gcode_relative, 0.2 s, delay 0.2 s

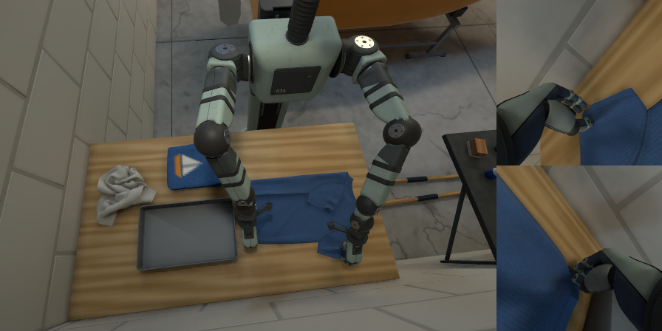R 581 -176 14, 1 1 -100, 100 0 1, 0, tips 14 41 102, 19 47 106, 3 45 105, -10 39 102. L 670 155 38, -1 -1 -100, -100 1 1, 21, tips 12 -22 105, 18 -55 106, 3 -56 105, -11 -57 102. Base. Camera 636 -225 982, -35 7 -94, 11 99 3

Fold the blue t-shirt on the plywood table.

T2 G91 G1 X0.0 Y0.0 Z0.0 A0.0 B0.0 C0.0 S42.2
